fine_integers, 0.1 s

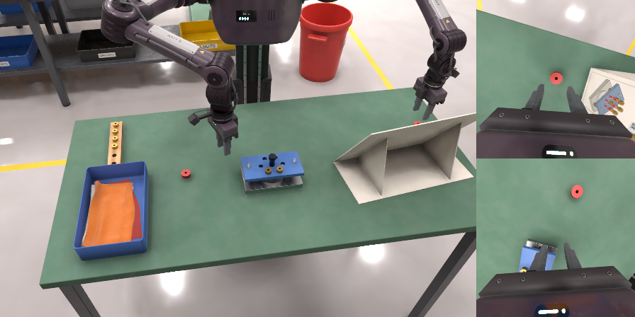R 426 -116 1000, 1 0 -100, -89 -46 -1, 33. L 206 606 934, 0 0 -100, 96 28 0, 46. Base. Camera 1329 -88 1872, -70 1 -72, 3 100 -1
42582,-11578,100032,-26807,16266,-53,3326,20583,60627,93446,18881,25107,-69,4559,0,0,0

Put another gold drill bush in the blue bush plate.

41011,-15942,99821,-25576,18162,-66,3326,20572,60611,93473,18890,25113,-55,4559,-19,14,-5
